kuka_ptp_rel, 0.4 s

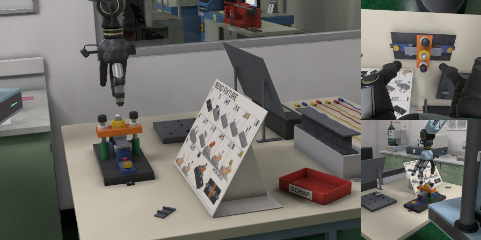R joints 22 14 25 119 -8 49 -103, 584 -3 237, -1 0 -100, -35 94 0, 96, tips 0 -62 176, 30 125 156, 0 58 178, -30 125 157. Torso joints 474. Base. Camera 1010 -1709 642, -13 95 -27, 99 12 -4

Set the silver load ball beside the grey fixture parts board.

PTP_REL {A1 -0.32, A2 0.61, A3 -0.11, A4 0.55, A5 -0.44, A6 -1.08, A7 0.57}
GRIP(70.3)
SET_thumb({thumb_x 0.0, thumb_y 7.9, thumb_z 0.1})
SET_middle({middle_x 0.0, middle_y -14.1, middle_z 0.0})
